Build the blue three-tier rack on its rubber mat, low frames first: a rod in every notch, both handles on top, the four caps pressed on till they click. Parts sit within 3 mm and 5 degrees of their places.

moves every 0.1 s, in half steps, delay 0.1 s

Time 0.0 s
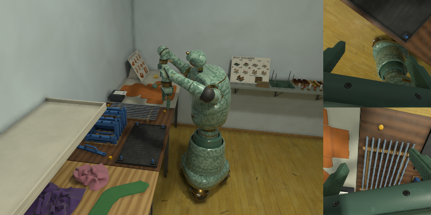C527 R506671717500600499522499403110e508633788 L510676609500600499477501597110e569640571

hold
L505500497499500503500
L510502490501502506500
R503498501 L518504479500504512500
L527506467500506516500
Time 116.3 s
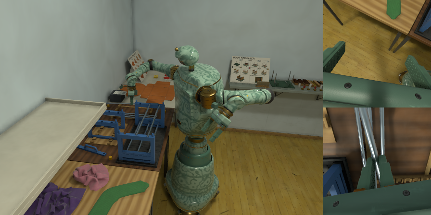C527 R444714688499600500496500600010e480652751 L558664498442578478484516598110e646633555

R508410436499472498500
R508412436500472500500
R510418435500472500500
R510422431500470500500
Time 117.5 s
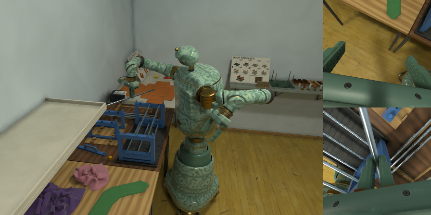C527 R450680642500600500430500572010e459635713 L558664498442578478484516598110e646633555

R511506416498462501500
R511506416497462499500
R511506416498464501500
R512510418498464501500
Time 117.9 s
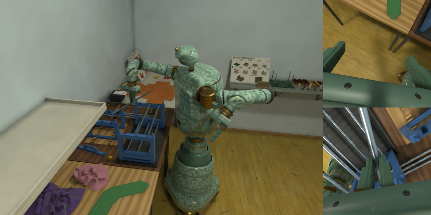C527 R453681623500600500413500550010e456633696 L558664498442578478484516598110e646633555

R511516421498464501500
R510526428498468501500
R507534443498474501500
R505538459498482501500
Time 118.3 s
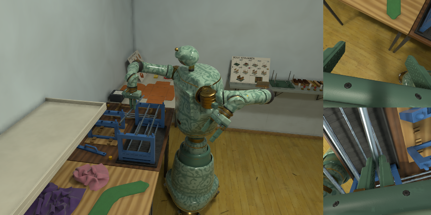C527 R456685607500600500403500526010e458634679 L558664498442578478484516598110e646633555

R501536477498490501500
R501528490500496500500
R501514497500498500500
hold
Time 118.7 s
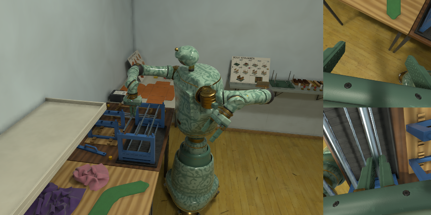C527 R456693600500600499401500517010e458638673 L558664498442578478484515598110e646633555

R501500502
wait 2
R499500503
R499504503
R501508502
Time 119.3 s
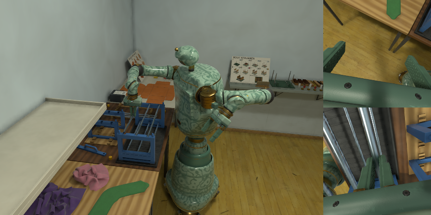C527 R456693600500600499401500516010e458638673 L558664498442578478484515598110e646633555

R501512502502500499500
R501516502
R500518500
R500514500
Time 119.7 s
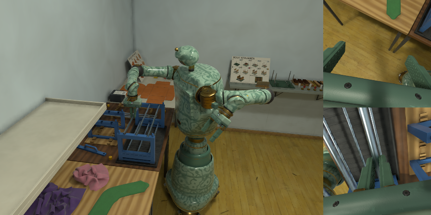C527 R456696601501600500401501516010e458640673 L558664498442578478484515598110e646633555

R500510500
hold
hold
R501500502
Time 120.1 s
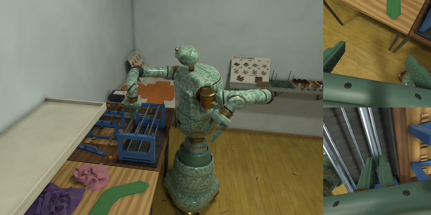C527 R456698601500600500401500516010e458641673 L558664498442578478484515598110e646633555

hold
R501500502502500499526
hold
hold
hold
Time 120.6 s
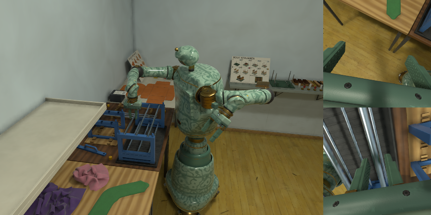C527 R456698601501600500401501516036e458641673 L558664498442578478484515598110e646633555

R500498500
R500488500
R500474500
R500462500
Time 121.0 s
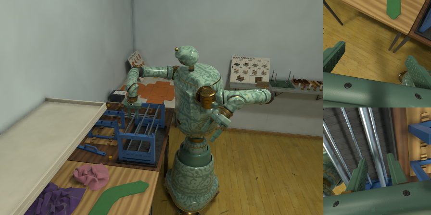C527 R456697601501600501401501516036e458641673 L558664498442578478484515598110e646633555

R501458502
R501460502
R500468500
R500482500
